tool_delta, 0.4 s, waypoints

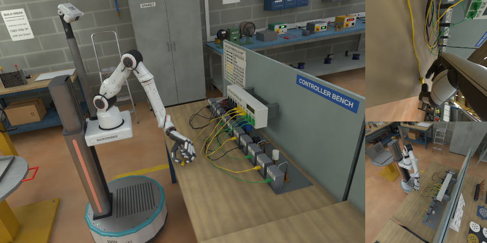R -99 892 1158, -15 62 -77, 98 -1 -19, 8, tips 25 45 154, 25 88 157, 9 61 105, -14 57 94, -30 56 84. Base. Camera 912, -5 47 88, 99 11 0

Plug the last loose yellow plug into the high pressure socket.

R513500509500500500499t500501500i500498500m500500500r500500500l500500500 B500500500
